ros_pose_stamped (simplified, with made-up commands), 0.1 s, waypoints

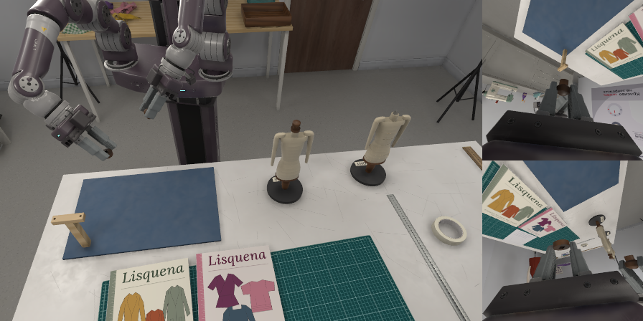R 569 14 387, 4 66 -75, -100 7 1, 29. L 434 84 424, 47 -48 -74, 70 71 0, 24. Base. Camera 1081 457 975, -67 -11 -73, -17 99 1
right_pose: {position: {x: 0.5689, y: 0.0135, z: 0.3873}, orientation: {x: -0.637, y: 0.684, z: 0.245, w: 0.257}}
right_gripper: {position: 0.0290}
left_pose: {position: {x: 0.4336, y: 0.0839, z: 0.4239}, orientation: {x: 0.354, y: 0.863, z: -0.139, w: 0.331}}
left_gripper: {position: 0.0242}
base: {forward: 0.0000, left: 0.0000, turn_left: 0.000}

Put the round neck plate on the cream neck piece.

right_pose: {position: {x: 0.5629, y: 0.0383, z: 0.4220}, orientation: {x: -0.659, y: 0.660, z: 0.252, w: 0.256}}
right_gripper: {position: 0.0000}
left_pose: {position: {x: 0.4339, y: 0.0837, z: 0.4236}, orientation: {x: 0.355, y: 0.863, z: -0.140, w: 0.332}}
left_gripper: {position: 0.0000}
base: {forward: -0.0001, left: 0.0000, turn_left: 0.000}
